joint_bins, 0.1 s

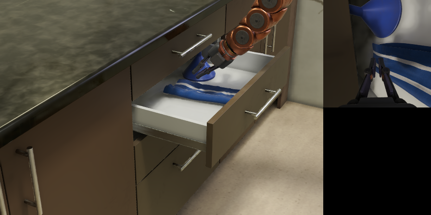R joints -68 24 3 23 9 -10 78, 376 641 66, 38 61 -70, -28 -64 -71, 7. Torso joints 515. Camera -1191 815 779, 88 -3 -47, -4 -100 -2

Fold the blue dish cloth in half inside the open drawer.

131 127 123 129 133 130 116 28 128
